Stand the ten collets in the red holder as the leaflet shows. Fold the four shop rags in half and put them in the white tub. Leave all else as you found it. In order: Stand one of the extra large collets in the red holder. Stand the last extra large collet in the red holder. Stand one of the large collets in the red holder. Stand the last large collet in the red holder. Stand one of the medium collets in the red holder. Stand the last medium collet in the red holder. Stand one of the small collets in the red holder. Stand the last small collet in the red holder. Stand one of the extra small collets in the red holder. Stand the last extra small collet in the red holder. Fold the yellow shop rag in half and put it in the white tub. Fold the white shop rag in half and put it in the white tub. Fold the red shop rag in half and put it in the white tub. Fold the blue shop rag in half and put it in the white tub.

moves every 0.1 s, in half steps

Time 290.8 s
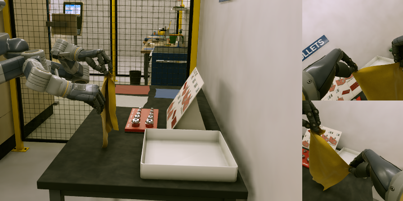C515 R457577526537582543592460498000t515542624i522551626m505547625r488547622l472549610e384546570 L459553565563574477430567525000t513454622i522457623m506446626r490457556l478458551e413573650

R506458479480506482500e490502508 L508498500
R505456481480504482500 L508498500501498502500
R504454485480504484500m500489494 L508498502
R506456487480506484500 L508498502501498502500
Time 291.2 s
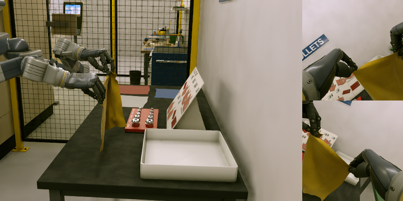C515 R459568522548583529586449502000t516542624i522551626m505547625r488547622l472549610e382547572 L462553565562575479429566524000t514453622i522456623m506446626r490457556l478458551e414572650

R507456489480506482500 L510498503i495514492
R507454491480506482500e488510507 L508498502502498501500
R504456493481506485500e488506505 L508498502
R504462493485506487500e493510504 L508498502501498502500
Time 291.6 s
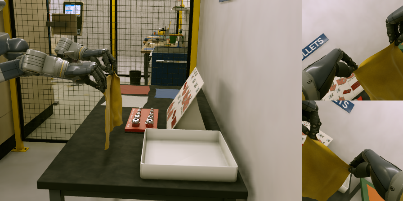C515 R462558520559579515579439507000t516542624i522552626m505546625r488547622l472549610e379549574 L464553565562576480428565524000t514453622i523456623m506446626r490457556l478458551e414572649

R504470495488504490500e495508505 L506498502
R502478494492502492500
R499488496495502495500 L499500502
R499496496
